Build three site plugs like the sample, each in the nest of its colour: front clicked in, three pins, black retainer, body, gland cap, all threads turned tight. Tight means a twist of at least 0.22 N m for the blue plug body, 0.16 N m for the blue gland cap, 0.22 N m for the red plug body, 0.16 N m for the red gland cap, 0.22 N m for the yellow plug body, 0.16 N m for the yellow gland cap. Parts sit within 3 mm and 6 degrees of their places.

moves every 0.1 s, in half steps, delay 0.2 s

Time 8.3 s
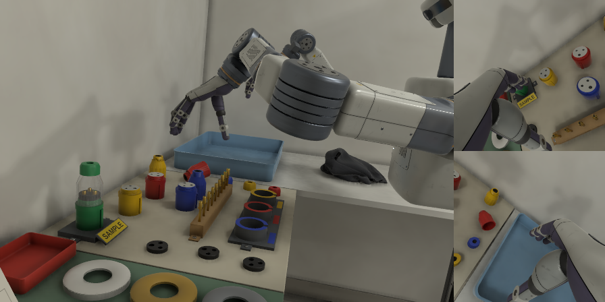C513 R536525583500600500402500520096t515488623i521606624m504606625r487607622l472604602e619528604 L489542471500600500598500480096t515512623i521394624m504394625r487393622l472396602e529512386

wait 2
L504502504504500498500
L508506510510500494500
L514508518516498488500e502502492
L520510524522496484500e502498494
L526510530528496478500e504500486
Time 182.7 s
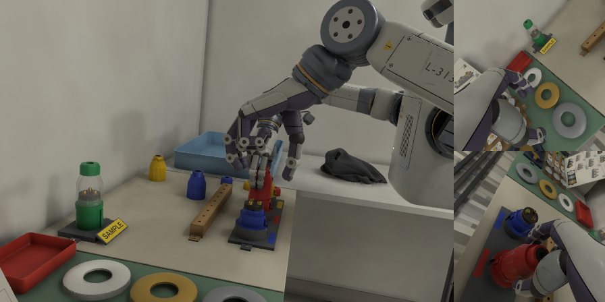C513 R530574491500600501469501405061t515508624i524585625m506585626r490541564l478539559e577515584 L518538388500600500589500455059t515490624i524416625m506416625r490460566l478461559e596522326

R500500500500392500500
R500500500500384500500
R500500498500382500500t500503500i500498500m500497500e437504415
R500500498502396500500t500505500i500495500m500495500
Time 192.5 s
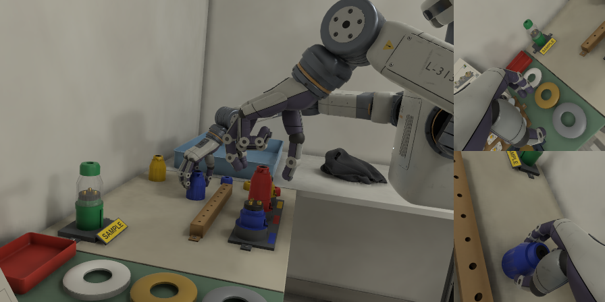C513 R487591524500600500417500445050t515516624i524582625m507581625r490540558l479540553e574525581 L518538388500600500589501455059t515490624i524416625m506416625r490460566l478461559e596522326

R508414482500484500500e500462500
R518406466500468500500e496466496
R530410448500450500500i498484498r500502499e492480492
R539426434500434500500e484490484
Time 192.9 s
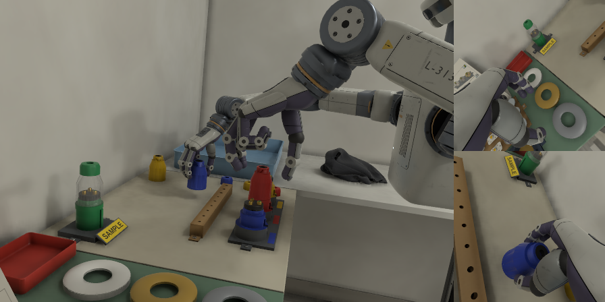C513 R487580523500600500419500441050t515516624i524581625m507581625r490542557l478541552e574520582 L517538388500600500589500455059t515490624i524416625m506416625r490460566l478461559e596521326

R543448424500424500500e472502472
R545470422500422498500e464508462
R545480420500420498500e460508454
R547490420500420498500
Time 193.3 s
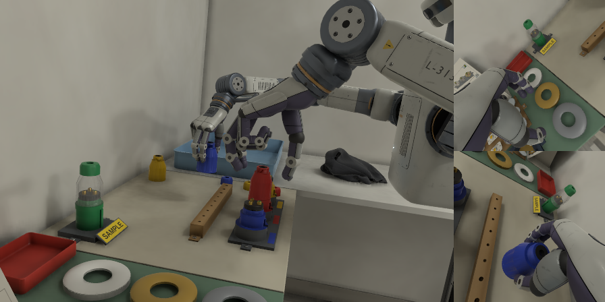C513 R495565511499600500451500413050t515516624i524582625m507581625r490543556l478542551e571517579 L518538388500600500589500455059t515490624i524416625m506416625r490460566l478461559e596521326

R547496420500420500500
R547500420500420500500
R547500418500420500500
R545502418502420500500e455504414
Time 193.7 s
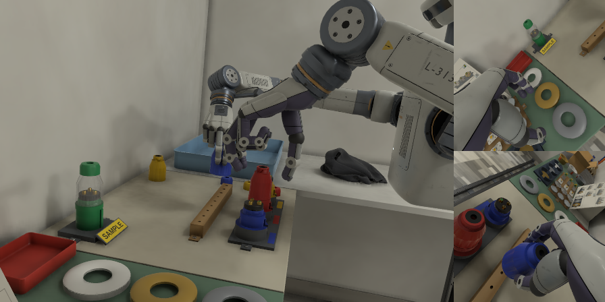C513 R504562494500600500505500400050t515516624i524582625m507581625r490543556l478542551e563520568 L517538388500600500589500455059t515490624i524416625m506416625r490460566l478461559e596522326

R545502420502420500500e457498408
R545502422500422498500e463498404
R545504422500424498500e469500400
R541506430500432500500e477494406
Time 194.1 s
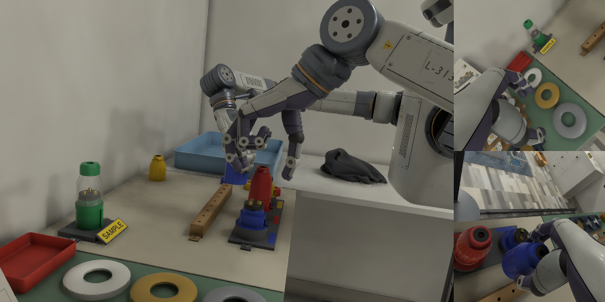C513 R513562478499600500559501419050t515516624i524582625m507581625r490543556l478542551e554521551 L517538388500600500589500455059t515490624i524416625m506416625r490460566l478461559e596521326

R532506444500444500500e485494422
R522510464500462500500e492488448
R512516482500480500500e494490470
R504514494e500494494
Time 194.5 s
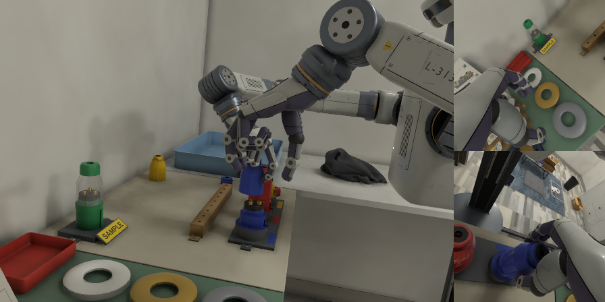C513 R522563464500600500590500456050t515516624i524582625m507581625r490543556l478542551e549520533 L517539388500600500589500455059t515490624i524416625m506416625r490460566l478461559e596521326

hold
R500502500500500500500
hold
hold
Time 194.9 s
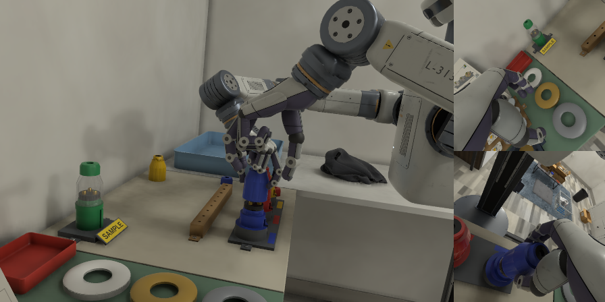C513 R523565461500600500593500464050t515516624i524582625m507581625r490543556l478542551e549519529 L517538388500600500589500455059t515490624i524416625m506416625r490460566l478461559e596521326

R500504502
R500508502502500498500
R500516502
R500520500
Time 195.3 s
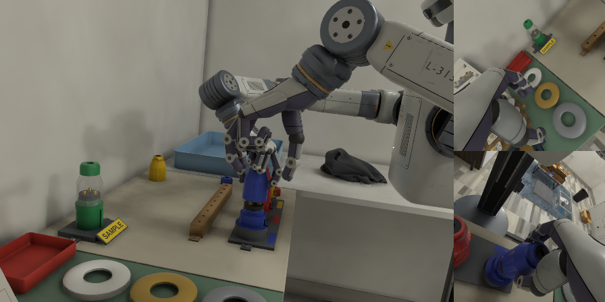C513 R523565461500600500593500464050t515516624i524582625m507581625r490543556l478542551e548519529 L517538388500600500589500455059t515490624i524416625m506416625r490460566l478461559e596521326

R500522500
R500522500
R500520500
R500518500
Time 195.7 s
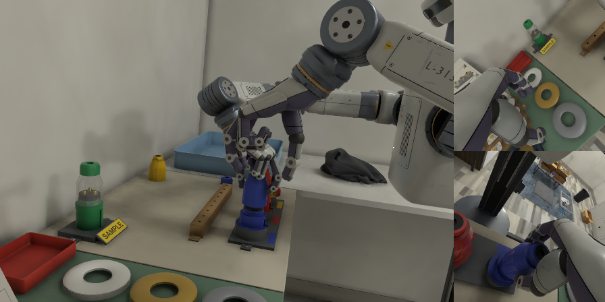C513 R523569462501600501593499464050t515516624i524582625m507581625r490543556l478542551e548522528 L517538388500600500589500455059t515490624i524416625m506416625r490460566l478461559e596521326

R500512500
hold
hold
R500504500500524500500e504500526
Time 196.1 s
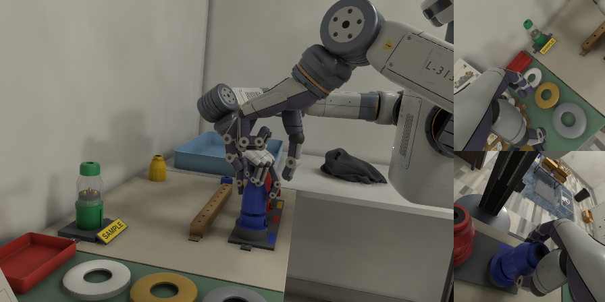C513 R523573462501600501593500464050t515516624i524581625m507581625r490543556l478542551e548523528 L517538388500600500589500455059t515490624i524416625m506416625r490460566l478461559e596521326

R500504500500554500500t504532492m499484497
R500504502500584500500e517498588
R500504502500604500500
R500504502500616500500e531484608
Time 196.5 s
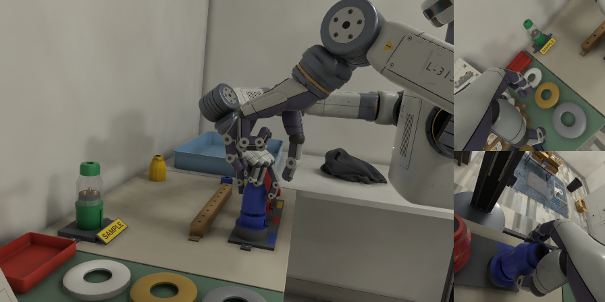C513 R523573462501600501586500449050t516516624i524581625m507581625r490543556l478542551e549523533 L518539388500600500589501455059t515490624i524416625m506416625r490460566l478461559e596521326

R500502502498616500500
R502502502498606500500e533446574
R502502500498592500500e528422546
R502502500498584500500
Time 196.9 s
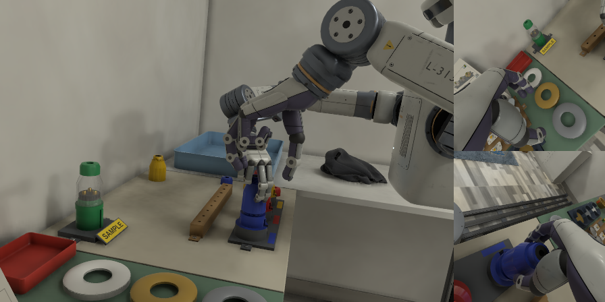C513 R523573462501600501527501404050t517516624i524581625m506580625r490543556l478542551e555520553 L518538388500600500589501455059t515490624i524416625m506416625r490460566l478461559e596521326

R502502500498574500500e518404498
R502502500500568500500t502533491
R502502498500562500500e508438478
R504504498500566498500e498494492
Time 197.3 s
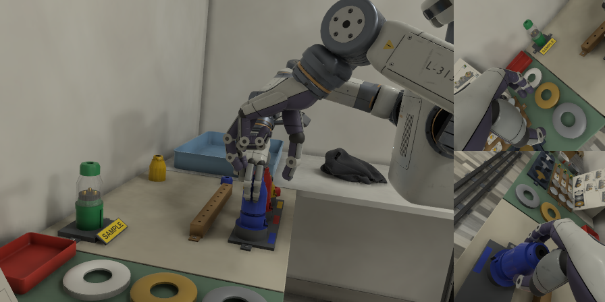C513 R524573462501600499468500405050t517516624i524581625m506580625r490543556l478542551e559503559 L518538388500600500589501455059t515490624i524416625m506416625r490460566l478461559e596521326

R502504500500574498500e486544500
R500502498498580500500e478564494
R500502498500590500500
R500502498500606500500
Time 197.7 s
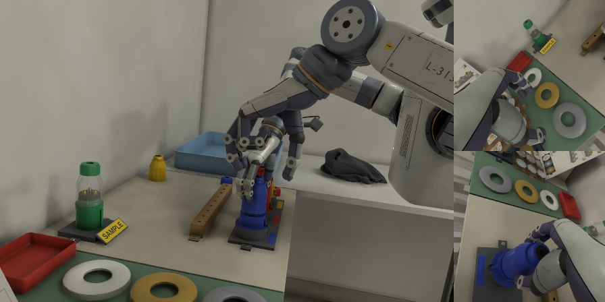C513 R524573462501600499429500430050t515516624i524581625m506581625r490543556l478542551e560499556 L518538388500600500589501455059t515490624i524416625m506416625r490460566l478461559e596521326

R500502498500616500500
R500502498500620500500e467508396
R498502498500606498500
R498502498502586498500t503531492m501485497
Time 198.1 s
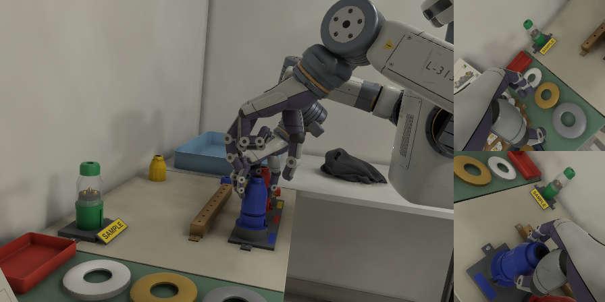C513 R524573462499600498400499492050t515516624i524581625m506581625r490543556l478542551e554504546 L518538388500600500589500455059t515490624i524416625m506416625r490460566l478461559e596521326

R500502500502558498500t501515498i499493500m500493499e488526450
R500502500502530500500t501500500i500501500m499500500e492530478
Rt501498500i500503500m499502500
R500502500500502498500t501496500i500505500m500504500
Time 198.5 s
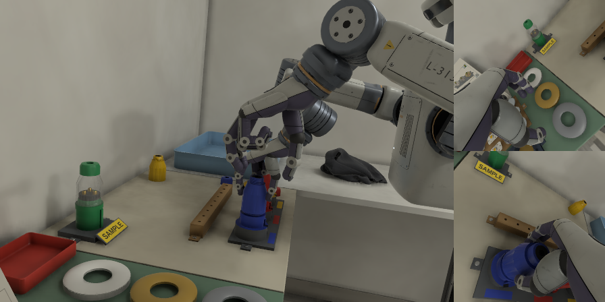C513 R524573461498600499413499550050t515516624i524581626m506581626r490543556l478542551e550507531 L518538388500600500589501455059t515490624i524416625m506416625r490460566l478461559e596522326

Rt501488500i500510500m501510500r500498502l500499502
Rt501488500i500506500m501508500r500497504l501497503
Rt500493500i500502500m500503500r500498507l501498505
R500494502t500499500l500500504
